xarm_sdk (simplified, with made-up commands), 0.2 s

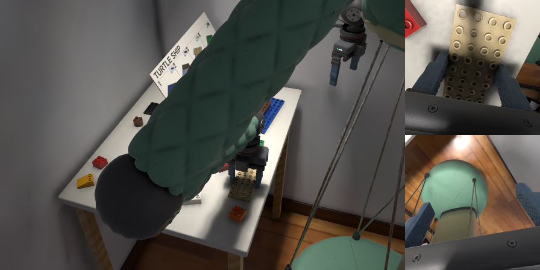R 320 -224 852, 0 0 -100, -1 -100 0, 110. L 339 225 713, 0 0 -100, -91 -41 0, 63. Base. Camera -154 839 1548, 56 -52 -65, -71 -70 -5
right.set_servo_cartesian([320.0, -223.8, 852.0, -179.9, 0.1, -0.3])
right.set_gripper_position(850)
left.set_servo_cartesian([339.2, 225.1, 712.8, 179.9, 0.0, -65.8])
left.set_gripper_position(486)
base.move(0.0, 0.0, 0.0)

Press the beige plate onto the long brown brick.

right.set_servo_cartesian([319.9, -223.7, 852.0, -179.9, 0.1, -0.3])
left.set_servo_cartesian([339.1, 225.3, 712.5, 179.8, 0.0, -65.8])
left.set_gripper_position(407)
base.move(0.1, 0.0, 0.0)
